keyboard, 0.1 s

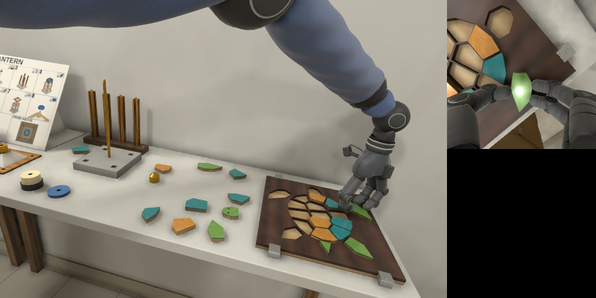R 414 387 588, 0 100 0, 88 0 47, 32, tips 0 -29 159, 15 26 160, -15 26 160. Base. Camera 409, 5 39 92, 99 -11 0

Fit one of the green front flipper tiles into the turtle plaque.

> x2 thumb 0 -2 0 index 0 1 1 middle 0 0 1
